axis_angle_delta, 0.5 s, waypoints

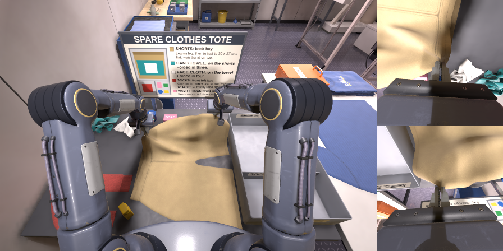R 645 -136 203, 47 0 -88, 0 100 0, 3. L 585 213 134, 18 0 -98, 0 100 0, 4. Base. Head 0 49. Camera 53 0 785, 66 0 -75, 0 -100 0

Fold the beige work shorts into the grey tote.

right position: -4.6 0.0 3.8; rotation: 0.52 0.31 -0.80 0.1; gripper: 0.3
left position: -2.9 0.0 2.4; rotation: 0.09 1.00 0.02 0.1; gripper: 0.6
base: 0.0 0.0 0.0
head: 0.1 -0.1
